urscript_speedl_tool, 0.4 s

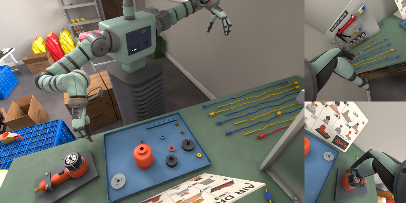R -281 427 341, 1 100 -7, -1 -7 -100, 0, tips 13 33 104, 14 43 105, 5 38 53. L 310 247 813, 0 100 0, -68 0 74, 81, tips 13 10 103, 18 -89 104, 3 -90 105. Base. Camera 609, -6 64 77, 100 10 0

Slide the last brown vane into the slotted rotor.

speedl(in_tool([-0.094, 0.062, 0.007, -0.02, -0.06, 0.69]), a=5) # right
rq_move(255) # right
set_thumb([0.000, 0.000, 0.000]) # right
set_index([0.000, 0.000, 0.000]) # right
set_middle([0.000, 0.000, 0.000]) # right
speedl(in_tool([0.000, 0.000, 0.000, 0.00, 0.00, 0.00]), a=5) # left
rq_move(0) # left
set_thumb([0.000, 0.000, 0.000]) # left
set_index([0.000, 0.000, 0.000]) # left
set_middle([0.000, 0.000, 0.000]) # left
set_base([0.000, 0.000, 0.000])
